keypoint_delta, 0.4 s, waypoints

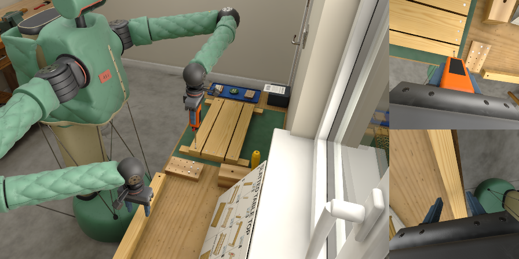R -200 929 665, 0 100 0, -96 0 27, 57. L 2 796 1035, 2 100 0, -32 0 -95, 42. Base. Camera 1009, 0 64 77, 100 0 0

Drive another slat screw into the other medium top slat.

R500500500499500500499500500 L501517500502499509496499491 B500500500
